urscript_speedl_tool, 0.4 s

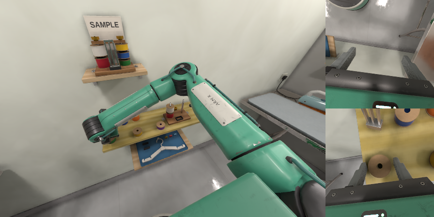R -281 485 363, -19 87 46, 93 0 37, 63. L -518 336 45, 0 100 0, -93 0 -36, 110. Base. Head -21 38. Camera 511, 0 62 78, 100 0 0

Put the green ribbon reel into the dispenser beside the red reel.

speedl(in_tool([-0.006, -0.001, 0.009, 0.00, 0.00, 0.00]), a=5) # right
rq_move(109) # right
speedl(in_tool([0.000, 0.000, 0.000, 0.00, 0.00, 0.00]), a=5) # left
rq_move(0) # left
set_base([0.000, 0.000, 0.000])
set_head([0.00, 0.00])
